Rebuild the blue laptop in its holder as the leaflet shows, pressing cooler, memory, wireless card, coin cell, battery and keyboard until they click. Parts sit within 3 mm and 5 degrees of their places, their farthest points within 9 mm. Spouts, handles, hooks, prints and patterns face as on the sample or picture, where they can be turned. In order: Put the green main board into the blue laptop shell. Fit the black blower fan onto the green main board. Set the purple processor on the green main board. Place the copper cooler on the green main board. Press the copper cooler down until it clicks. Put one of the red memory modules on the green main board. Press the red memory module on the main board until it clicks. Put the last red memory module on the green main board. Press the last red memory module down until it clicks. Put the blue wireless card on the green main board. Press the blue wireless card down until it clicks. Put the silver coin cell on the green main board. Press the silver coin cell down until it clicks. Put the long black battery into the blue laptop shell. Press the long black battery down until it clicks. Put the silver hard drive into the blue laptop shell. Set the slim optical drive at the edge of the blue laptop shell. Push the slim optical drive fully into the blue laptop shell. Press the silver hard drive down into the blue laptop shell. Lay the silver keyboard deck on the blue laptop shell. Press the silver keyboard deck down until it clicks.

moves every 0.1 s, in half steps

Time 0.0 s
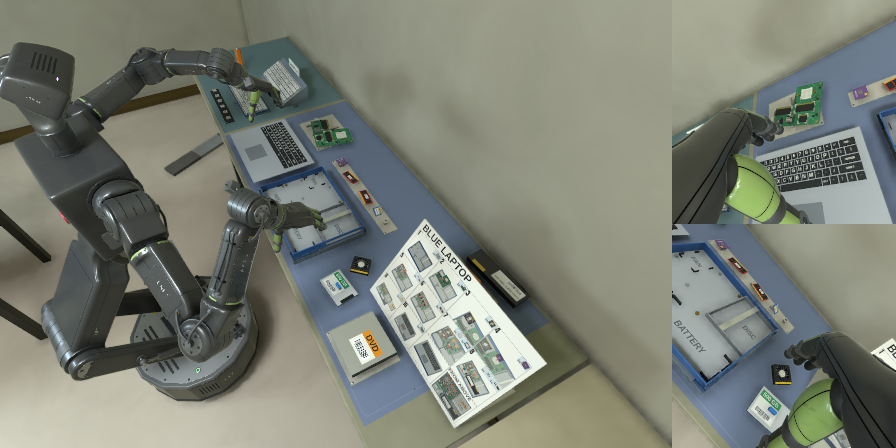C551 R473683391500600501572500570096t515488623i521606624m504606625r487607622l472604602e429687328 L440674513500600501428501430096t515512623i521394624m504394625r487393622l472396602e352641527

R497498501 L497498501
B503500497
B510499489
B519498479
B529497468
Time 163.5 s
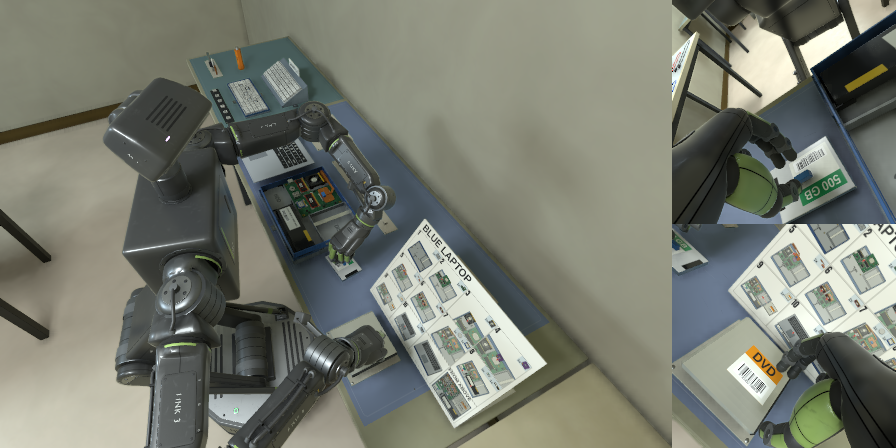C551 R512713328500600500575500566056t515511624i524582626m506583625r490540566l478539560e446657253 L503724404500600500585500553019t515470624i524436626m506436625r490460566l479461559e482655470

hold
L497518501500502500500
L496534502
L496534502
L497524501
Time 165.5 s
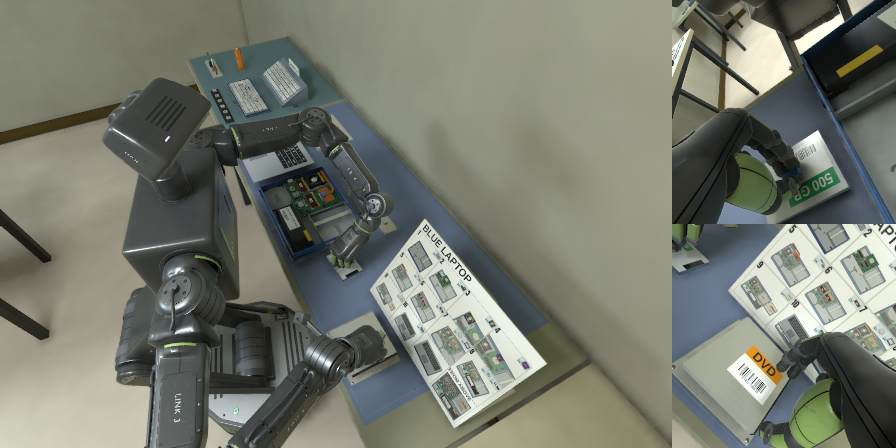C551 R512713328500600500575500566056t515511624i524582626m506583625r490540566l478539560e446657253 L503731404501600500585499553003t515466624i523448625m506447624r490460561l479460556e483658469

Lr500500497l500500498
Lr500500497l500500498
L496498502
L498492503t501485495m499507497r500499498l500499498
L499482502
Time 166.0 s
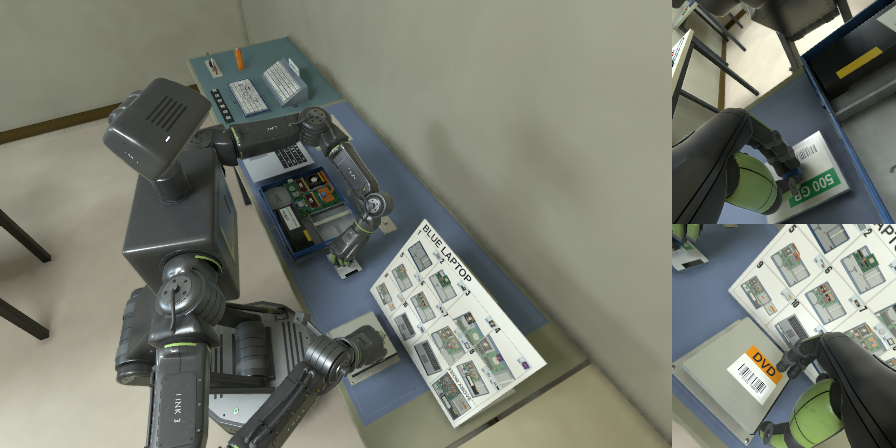C551 R512713328500600500575500566056t515511624i524582626m506583625r490540566l478539560e446657253 L503730404501600500585499553003t515466624i524448625m507447624r490459558l479460553e483658469

L497472501
L497470501r499499498l500499499
L499474502
L495468504
L489452512500502500500e495470511
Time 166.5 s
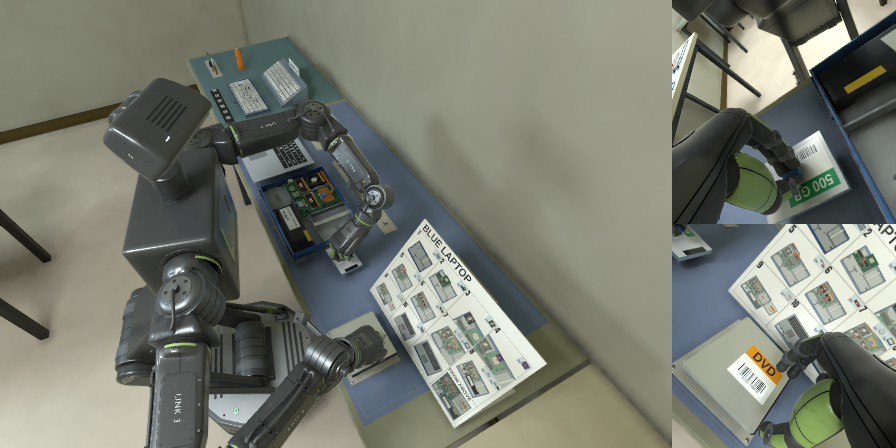C551 R512713328500600500575500566056t515511624i524582626m506583625r490540566l478539560e446657253 L502723404501600500585500553003t515466624i524448625m507447625r490458556l478458551e482654471

Re500504500 L473448530e483462532
L452462554500504500500e467468557
L434478574
L429488582499502502500
L428498584499502502500
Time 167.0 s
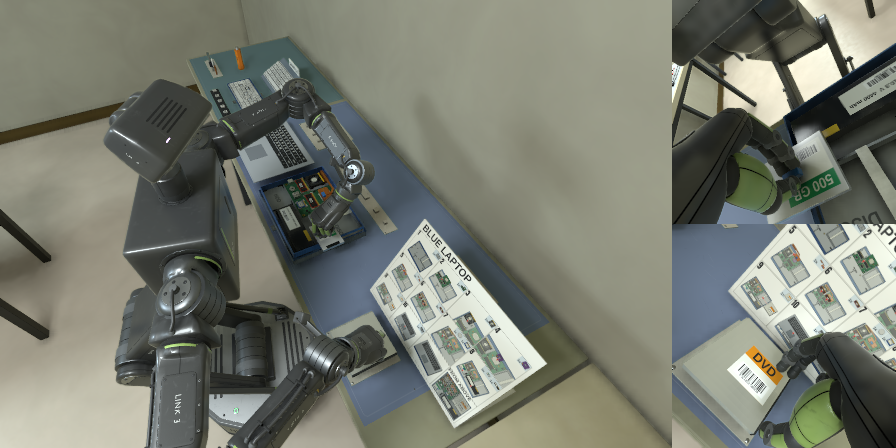C551 R512713328500600500575500566056t515511624i524582626m506583625r490540566l478539560e446658253 L487715421501600499586500550003t515466624i524448625m507447625r490458556l478458551e472647487

L428500584502504501500
L426498583502504501500
L426498583
L426498583499504502500
L429500582e407500554
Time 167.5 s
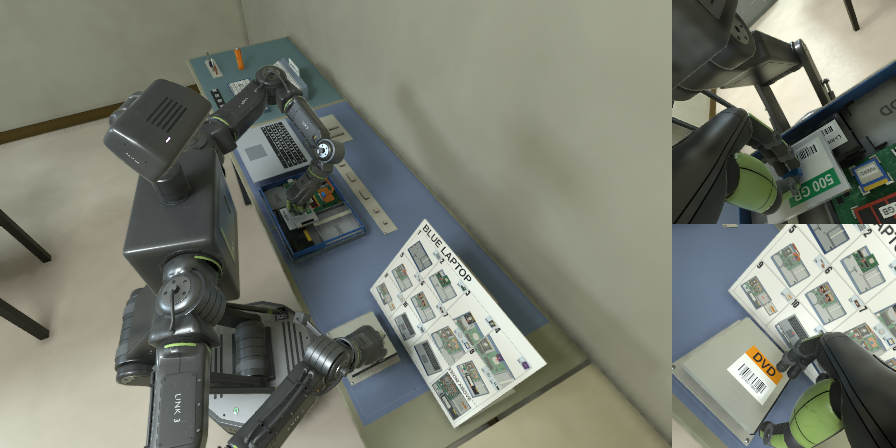C551 R512713328500600500575500566056t515511624i524582626m506583625r490540566l478539560e446658253 L468715444500600499588500547003t515466624i524448625m507447625r490458556l478458551e450647507

L429500582502504501500
L429498582
L431500579500504500500
L437502573
L449506560502502501500
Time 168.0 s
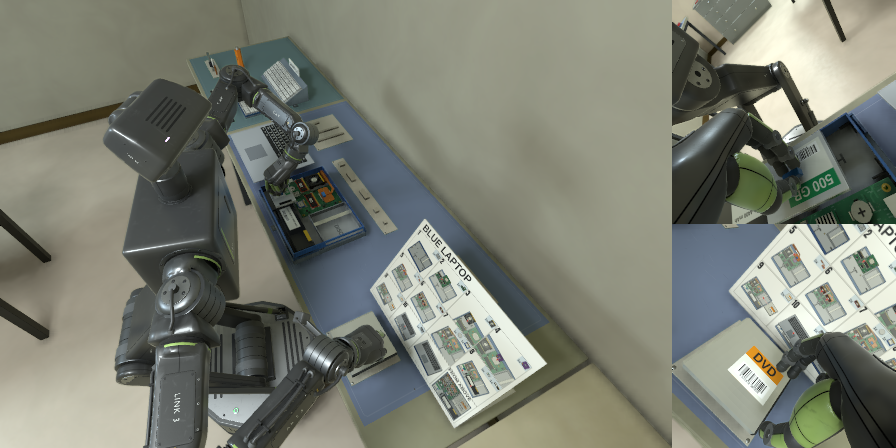C551 R512713328500600500575500566056t515511624i524582626m506583625r490540566l478539560e446658253 L451715463501600499589500545003t515466624i524448625m507447625r490458556l478458551e419651517

L464514543502502501500
L480516527
L492508512
hold
hold
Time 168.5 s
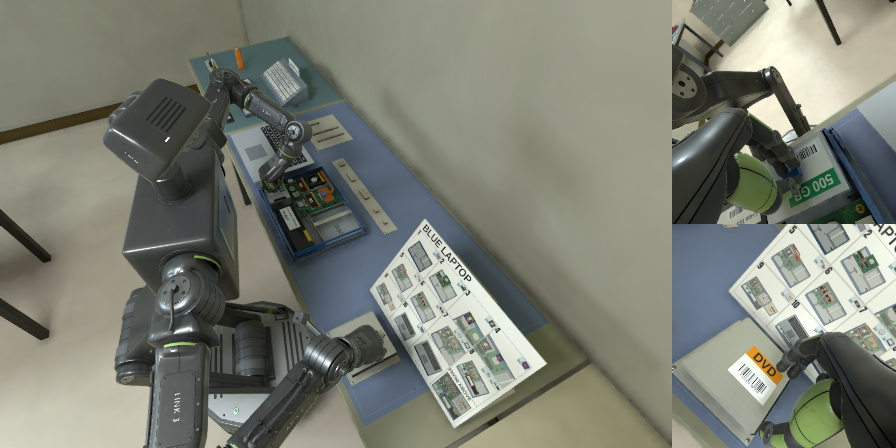C551 R512713328500600500575500566056t515511624i524582626m506583625r490540566l478539560e446658253 L446718469500600500590500545003t515466624i524448625m507447625r490458556l478458551e411654518

L500500500
Lt502484495i498508497r500499500
L500500500
L501502498500496500500
L501510498500494500500
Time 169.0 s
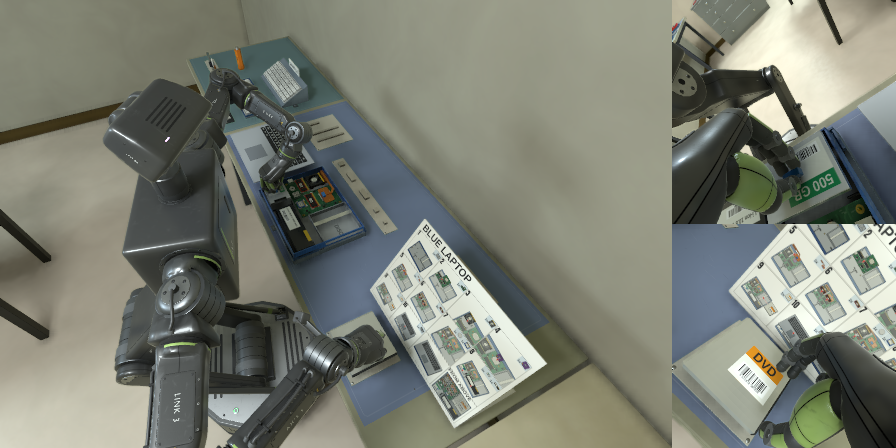C551 R512713328500600500575500566056t515511624i524582626m506583625r490540566l478539560e446658253 L446718469500600500589500545003t515466624i524448625m507447625r490458556l478458551e411654518

L500520500
L500524500
L500524500
L500518500
L500510500
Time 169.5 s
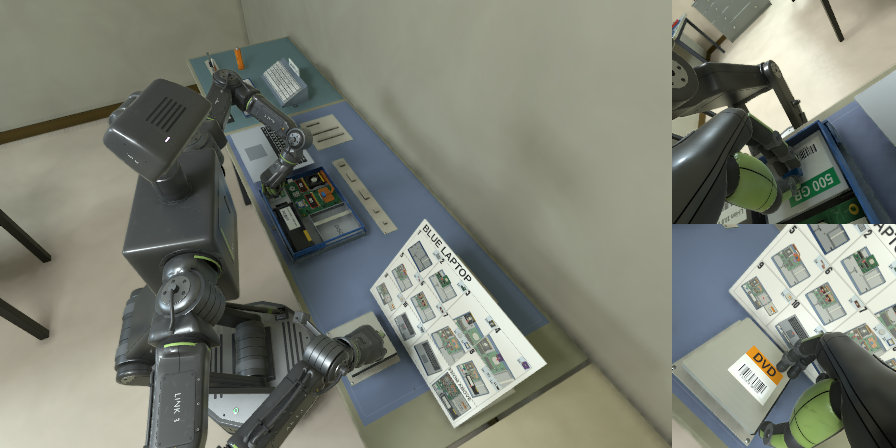C551 R512713328500600500575500566056t515511624i524582626m506583625r490540566l478539560e446658253 L446724469500600500588500547003t515466624i524448625m507447625r490458556l478458551e412655518

L500508500
L499510502
L499514502
L499520502
L501524503
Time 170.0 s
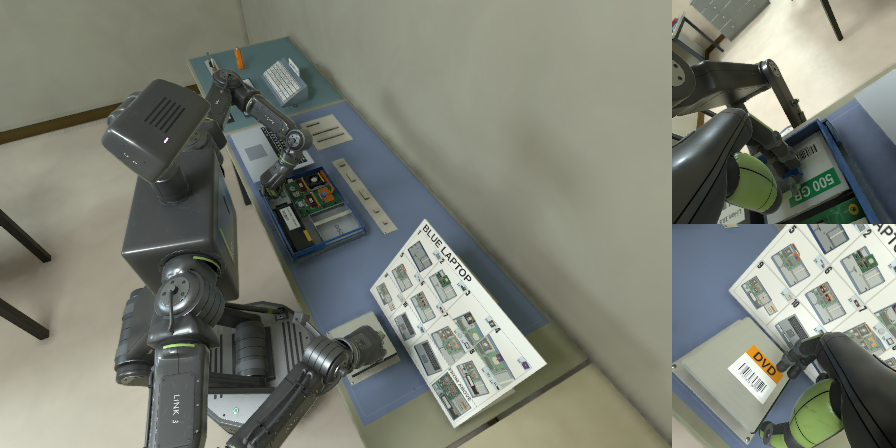C551 R512713328500600500575500566056t515511624i524582626m506583625r490540566l478539560e446658253 L446725469501600500588499547003t515466624i524449625m507448625r490458556l478458551e412655518

hold
L501518503
L501506503
L501500503t501492498i499504499m499503499
Lt500501500i500501500m500501500
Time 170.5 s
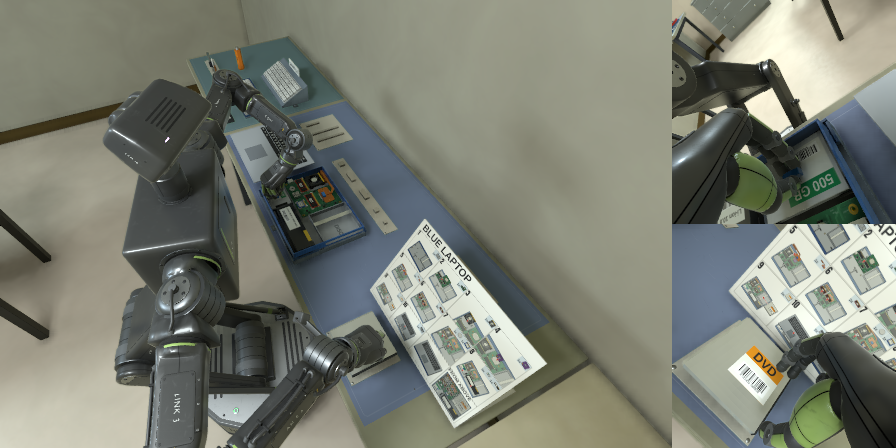C551 R512713328500600500575500566056t515511624i524582626m506583625r490540566l478539560e446658253 L446725469501600500588500547003t515466624i524448625m507447625r490458556l478458551e412655518

Lt500502500i500498500m500498500
Lt500504500i500495500m500496500
Lt500505500i501490500m500491500r500501502l500501501
Lt500506500i501489500m500492500r500501504l500501504
Li500489500l500501503
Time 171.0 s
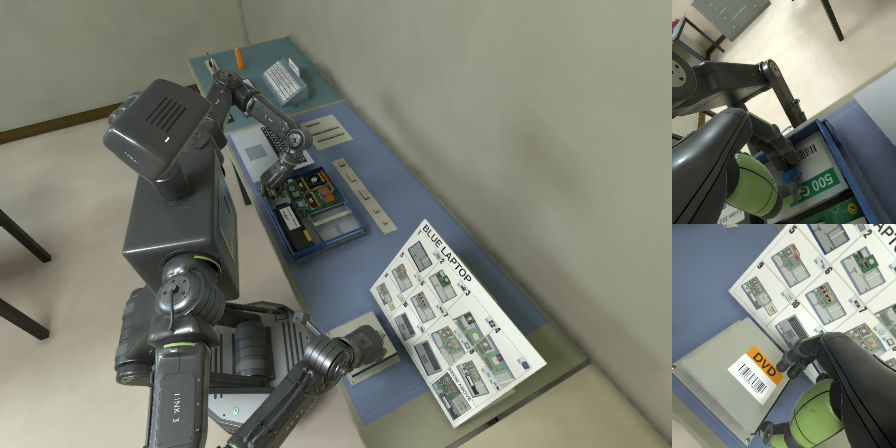C551 R512713328500600500575500566056t515511624i524582626m506583625r490540566l478539560e446658253 L446725469500600500588500547017t515471624i525438625m507439625r490459559l478459554e412655518

Lt500505501i499492500r500501506l501502504
Lr500501505l501502503
Lt500497500i499500500m499500500r500501505l501501504
Lt501490498i499506499m499503499r500500501l500499501
Lt501483496i499509498m499506498r500500497l500499498
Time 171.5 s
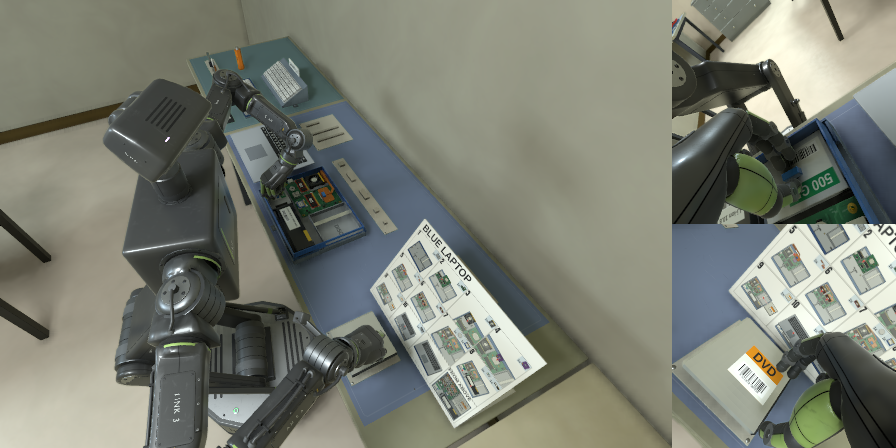C551 R512713328500600500575500566056t515511624i524582626m506583625r490540566l478539560e446658253 L446725469501600500588500547013t516467623i523436625m506441624r490460565l478461558e412655518

Lt501484495i499508498r500500497l501499497
Li500505499m500504498r500500497
Lt501493498m500503499r500500497l501499498
Rt500494501i500508499m500503500r500500501 Lm500504499l500500498
Rt499479499i499524495m500516498r500499512l501499504 Lt501493498i500501500r500500497l500500498
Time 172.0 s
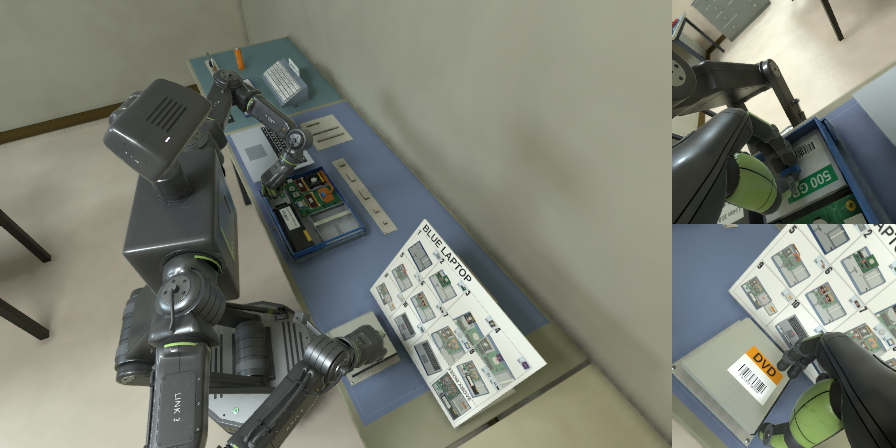C551 R512713328500600500575500566059t515510625i524584626m506583625r490540566l478539560e446658253 L446725469501600500588500547005t516463623i523443623m506443623r490460560l479460554e412655518

Rt499465492i498537488m499530493r497523541l499507530 Lt501491498i500502500m500505499r500499497l500500498
Rt500464485i497536484m498538486r496566545l495541545 Lt501491497l500499498
Rt500473484m498532485r496583526l489579524 Lt501490497r500499498
Ri499512492r500563500l491577493 Li500502500m500506498r500499499l500499499
Rt501495494r502527492l497542482 Lt501489497l500499499
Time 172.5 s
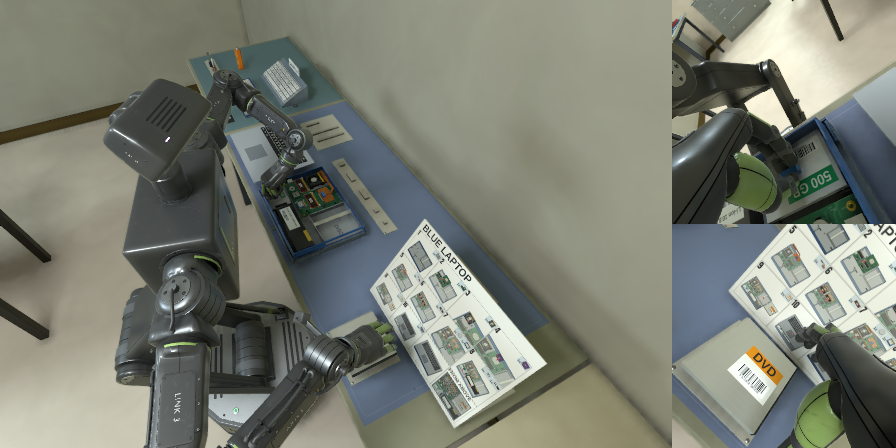C551 R512713328500600500575500566096t514465608i521629608m504629609r486621610l469617593e446658253 L446725469500600500588500547004t516463623i523444624m506444624r490458557l478459551e412655518

Rt501498497r502513493l501511490 Lr499499499
R501500503498502499500t501503503i500496503m500496504r501503500l502502498 L497498501t501491497m500505498r499499499
R506512509495510497500t500502502i500497502m500499501 L497492501t500494498i500499500m500503499
R512526518492518494500t500502502i500496503m500496503r500498502 L498486499t500496499i500498501m500502499
R516532523490524493500t500502501m500499501 L498476499t500498499r500500501l501501501
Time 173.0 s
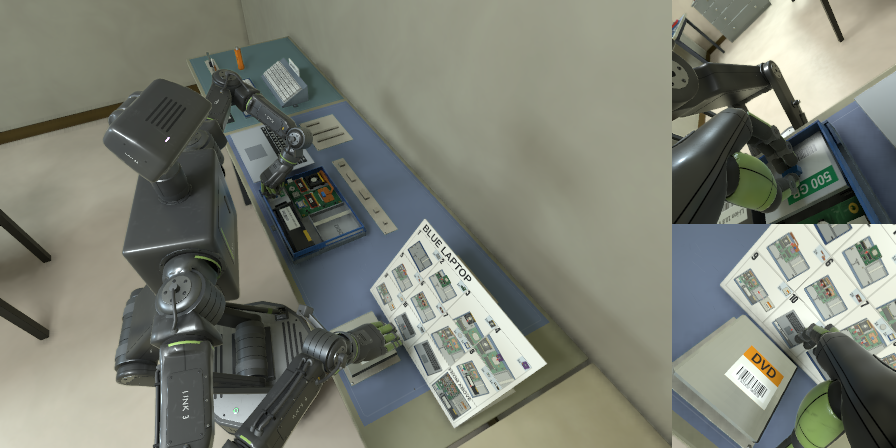C551 R514717331503600496581501559096t515466609i521626610m504627611r488626609l470622588e450657254 L446723469500600500588500547006t516463623i523442625m507443625r490458556l478458551e412655518

R516532523488526492500t500505503i500497502m500498501 L500468500t500499500i500498501m499502499r500500502l501501502
R516530523490524493500t500501500i501500500 L502470501r500501503l501501503
R514526519492520494500t500503502i500499501m500499501 L500480500t499507501i500496500m500492501r500502509l501502508
R509514511495512497500t500499499i500501500m499500500 L500488500
Rt500502502i500498501m500499501
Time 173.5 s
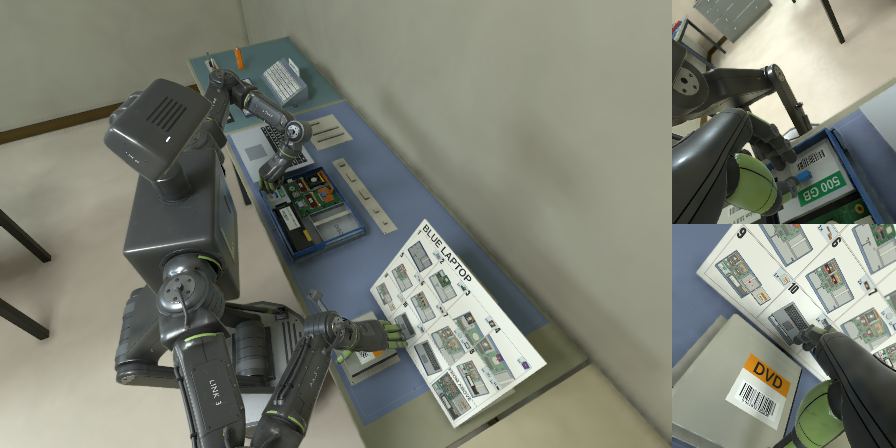C551 R517723335505599488590501544096t515470611i521625611m504626612r488626609l470622588e466656259 L446718469500600500588500547015t515468624i523438625m506438625r490460565l479461559e410654518

Rt500498499i500501499m500500501 Ll500500501
Rm500500501
Rt500498499i500501499
Rm500500499 L500500500
R502500501
L501502498
